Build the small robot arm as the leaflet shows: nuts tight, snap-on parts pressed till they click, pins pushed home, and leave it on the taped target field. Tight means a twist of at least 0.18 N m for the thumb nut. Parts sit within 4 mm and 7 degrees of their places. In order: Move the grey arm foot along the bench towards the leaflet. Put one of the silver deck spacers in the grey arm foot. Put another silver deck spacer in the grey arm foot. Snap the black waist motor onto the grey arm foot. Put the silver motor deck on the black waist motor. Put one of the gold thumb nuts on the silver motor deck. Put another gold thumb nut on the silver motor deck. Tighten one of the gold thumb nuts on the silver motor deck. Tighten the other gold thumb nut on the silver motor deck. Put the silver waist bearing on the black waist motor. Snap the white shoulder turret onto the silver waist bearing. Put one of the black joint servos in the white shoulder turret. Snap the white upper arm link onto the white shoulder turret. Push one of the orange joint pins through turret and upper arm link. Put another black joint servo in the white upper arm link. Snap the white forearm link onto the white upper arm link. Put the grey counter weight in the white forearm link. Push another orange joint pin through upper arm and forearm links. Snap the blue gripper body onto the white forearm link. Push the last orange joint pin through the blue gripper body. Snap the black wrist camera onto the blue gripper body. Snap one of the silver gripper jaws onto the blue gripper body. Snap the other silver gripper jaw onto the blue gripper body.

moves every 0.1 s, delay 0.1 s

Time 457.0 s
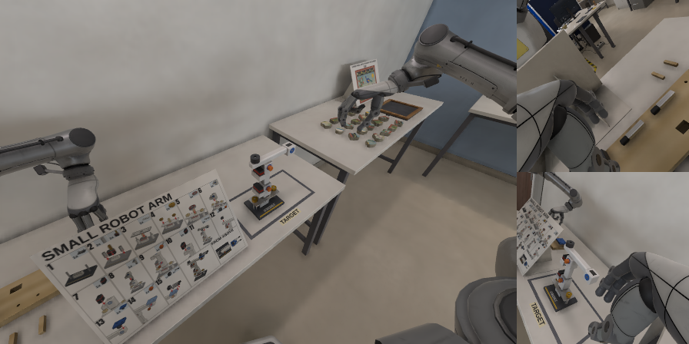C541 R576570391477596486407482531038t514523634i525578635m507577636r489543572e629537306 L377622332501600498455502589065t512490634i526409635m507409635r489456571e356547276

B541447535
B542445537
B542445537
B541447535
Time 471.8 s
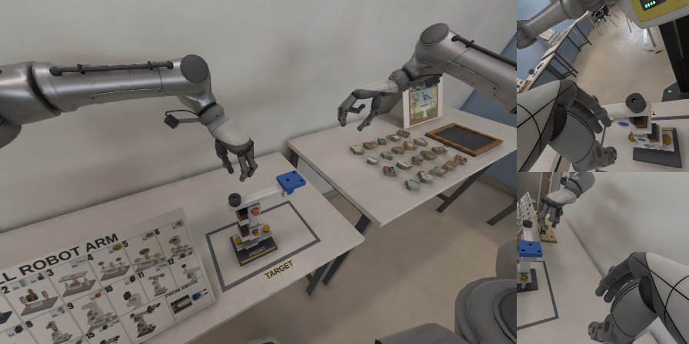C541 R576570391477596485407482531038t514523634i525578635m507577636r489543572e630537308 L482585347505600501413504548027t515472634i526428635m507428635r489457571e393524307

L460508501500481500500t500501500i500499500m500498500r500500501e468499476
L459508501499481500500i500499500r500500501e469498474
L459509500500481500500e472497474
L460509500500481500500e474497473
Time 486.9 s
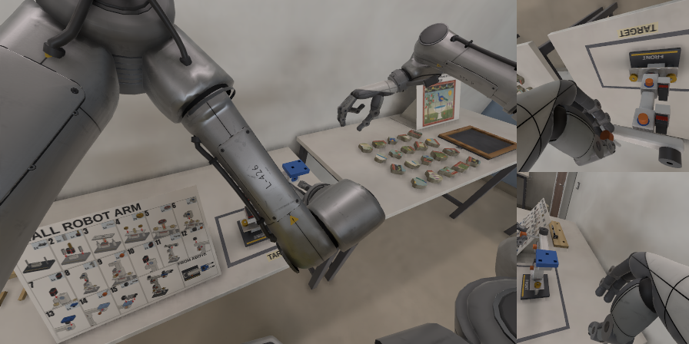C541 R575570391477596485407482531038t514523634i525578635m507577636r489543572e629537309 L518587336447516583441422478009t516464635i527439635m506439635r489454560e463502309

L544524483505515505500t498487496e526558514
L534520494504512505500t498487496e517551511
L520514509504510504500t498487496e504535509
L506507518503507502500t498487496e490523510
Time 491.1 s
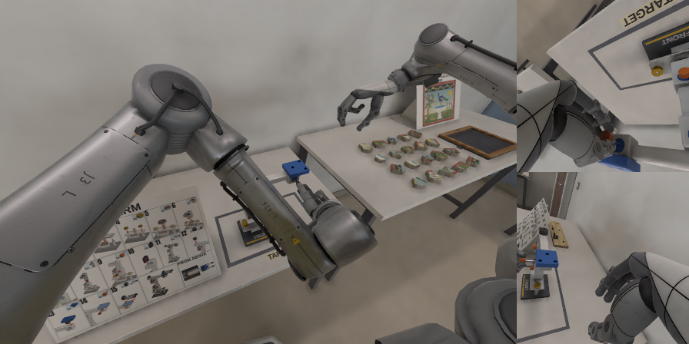C541 R575570391477596485407482531038t514523634i525578635m507577636r489543572e629537309 L530597345468503595445418484009t516464634i526439635m506439635r489454560e465529318

L495499508t498493498i499504499m500502499
L497499503t500500499i499500500m500501500
Lt500501500i500499500m500499500
Lt500501500
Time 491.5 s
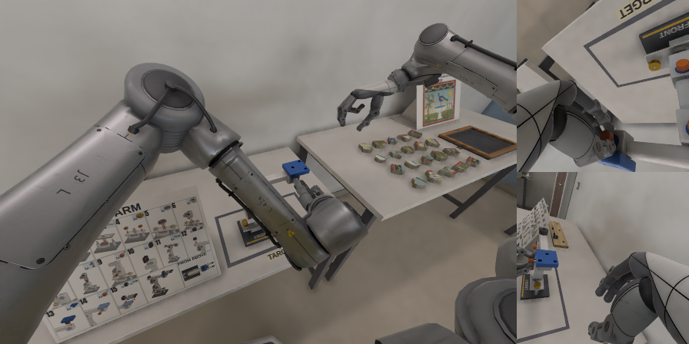C541 R575570391477596485407482531038t514523634i525578635m507577636r489543572e629537309 L529597349468503595445418484010t516465634i526438636m506439635r489454560e462529319

Li500499500m500499500
Lt500501500i500499500m500498500
Lt499505500i500495500m500494500r500500501
Lt499508499i500490499m500489499r500502505
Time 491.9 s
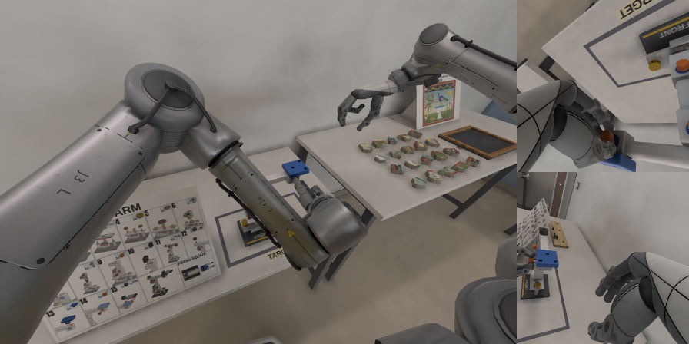C541 R575570391477596485407482531038t514523634i525578635m507577636r489543572e629537309 L529597349468503595445418484013t516466634i526436636m506437635r489454560e462529319

Lt499508500i499492500m500492500r500501506
Lm500496500r500501506
Lt500500501r500501506
Lt500498500i500501500r500501505
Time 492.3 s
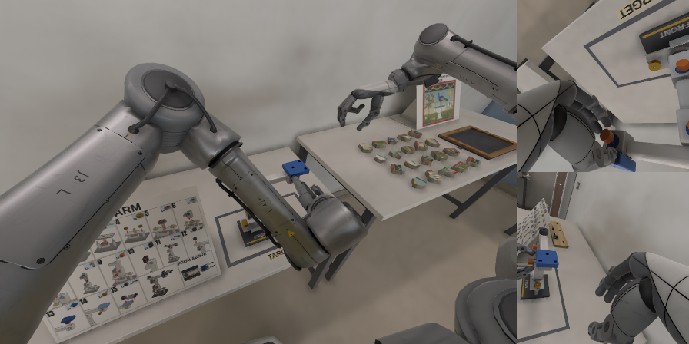C541 R575570391477596485407482531038t514523634i525578635m507577636r489543572e629537309 L529597349468503595445418484030t515474634i526428636m506428635r489455566e462529319

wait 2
Lt500499500
hold
L500499497
L502499493
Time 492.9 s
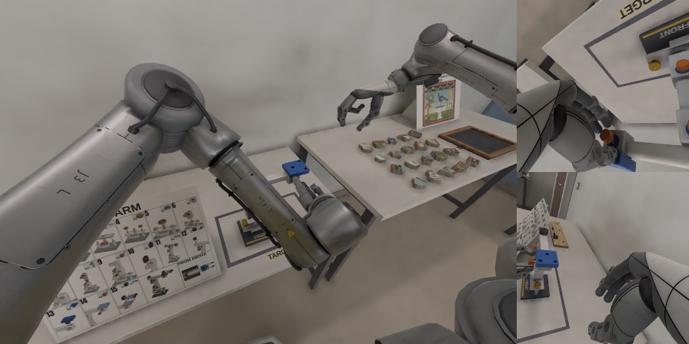C541 R575570391477596485407482531038t514523634i525578635m507577636r489543572e629537309 L529597349468503595445418484028t515472634i526428636m506428635r489456571e462529319

L503499489t501496500i500504500m500503500
L503499488t501495500i500506500m500504500
L502499490t501495500i500506500m500504500
Lt501495500i500506500m500504500
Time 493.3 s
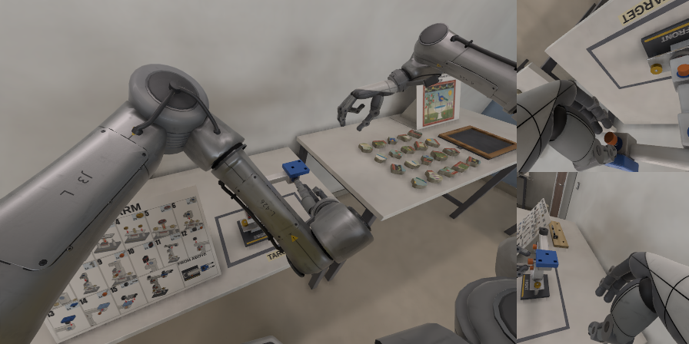C541 R575570391477596485407482531038t514523634i525578635m507577636r489543572e629537309 L530597345468503595445418484022t515469634i526432636m506430635r489456571e464529318

Lt501496500i500506500m500504500
L499499501t501496500i500506500m500504500
L498499503t501496500i500506499m500504500
L497499505t501496500i500506499m500504500
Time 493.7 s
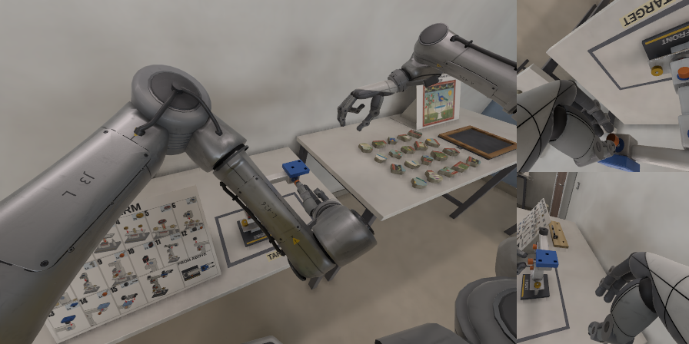C541 R575570391477596485407482531038t514523634i525578635m507577636r489543572e629537309 L531597344468503595445418484010t516464634i526439636m506435635r489456571e465529318

L497499505t501496500m500504500
L496499505t501496500i500503500m500504500
L497499505t501496500m500504500
L497499504t501496500m500504500
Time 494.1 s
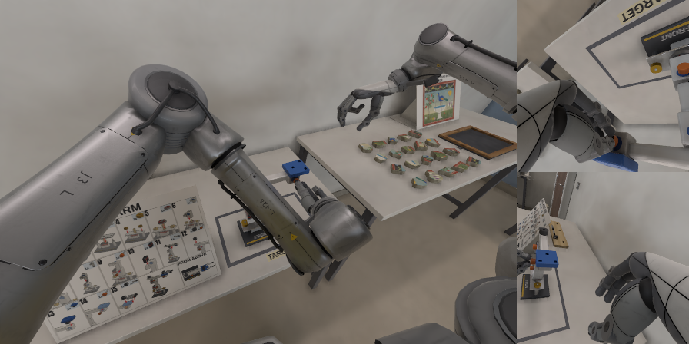C541 R575570391477596485407482531038t514523634i525578635m507577636r489543572e629537309 L530597347468503595445418484000t517459634i526445635m506440635r489456571e463529318

L498499502t500499500m501500500
Lt500494498i499503499m500502499r500500499
Lt501489496i498506498m500504498r500500497
Lt501487496i498507498m499505498
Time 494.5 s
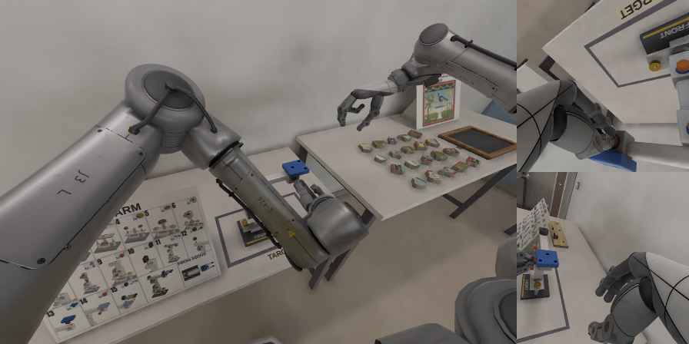C541 R575570391477596485407482531038t514523634i525578635m507577636r489543572e629537309 L529597348468503595445418484000t517456634i526445635m507443635r489456571e462529319

Lt501491497r500500497
Lt500492497i498505498m500501499
Lt500497499i499501499m500498501r500500501
Lt499503500i500496500m501495501r500500504
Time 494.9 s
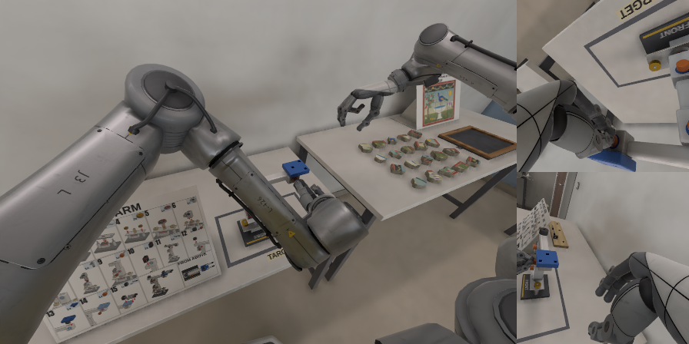C541 R575570391477596485407482531038t514523634i525578635m507577636r489543572e629537309 L529597348468503595445418484000t518455634i526446636m506446634r489456567e462529319

Lt499504501i500495500m500495502
hold
Lt499503501
L501499493t500502500m500498501
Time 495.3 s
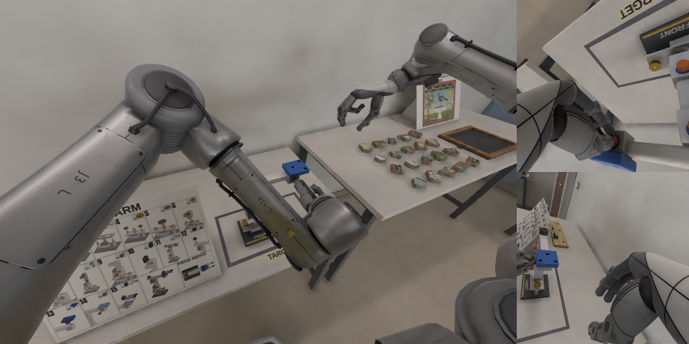C541 R575570391477596485407482531038t514523634i525578635m507577636r489543572e629537309 L529597348468503595445418484001t517458635i525441636m507441635r489456571e462529319

L505499482499501499500
L499492476497502496500t500502500i500498500m500497500
L482479480494504493500t499505500i500494500m500494500
L465468490490506490500t499508500i500491500m500491500e436476505
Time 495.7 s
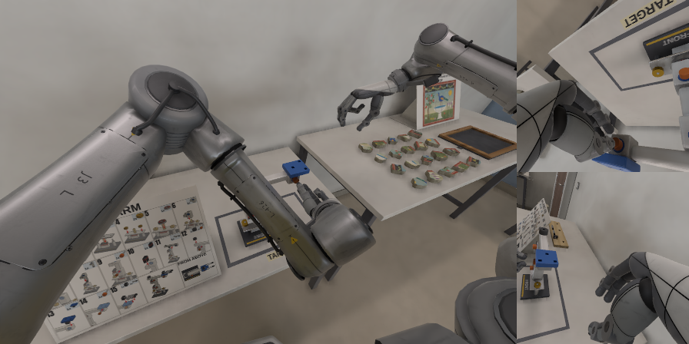C541 R575570391477596485407482531038t514523634i525578635m507577636r489543572e629537309 L530597343469506595443419487004t517460635i525440636m506439636r489456571e462529318

L454464500487507488500t498510500i500489500m500490500e417475500
L452463505486507488500t498511500i500489500m500489500
L453464508485507489500t498511500i500489500m500489500
L455465509484508491500t499509500i500492500
